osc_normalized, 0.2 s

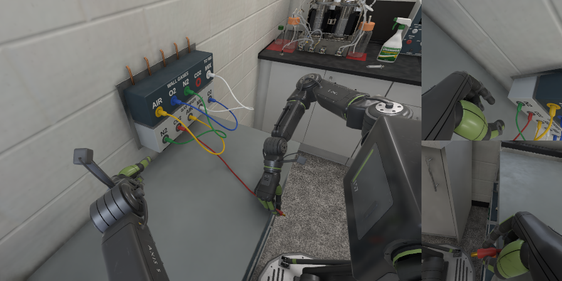R 256 -78 3, -41 19 -89, 42 91 0, 1, tips 12 34 124, 24 56 125, 7 45 63, -10 42 56, -22 42 51. L 622 83 284, 5 -96 -27, -77 -21 60, 17, tips 15 -24 124, 15 -69 125, 7 -43 74, -10 -40 66, -21 -39 59. Base. Camera 306 371 694, 28 -69 -66, -94 -35 -4

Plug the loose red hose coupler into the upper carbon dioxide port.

[0.019, -0.009, 0.059, 0.022, 0.054, -0.055, 1.00, 0.000, 0.000, 0.000, 0.000, 0.000, 0.000, 0.000, 0.000, 0.000, 0.000, 0.000, 0.000, 0.000, 0.000, 0.000, 0.000, 0.000, 0.000, 0.000, 0.000, 0.000, 0.65, 0.000, 0.000, 0.000, 0.000, 0.000, 0.000, 0.000, 0.000, 0.000, 0.000, 0.000, 0.000, 0.000, 0.000, 0.000, 0.000, 0.000, 0.000]
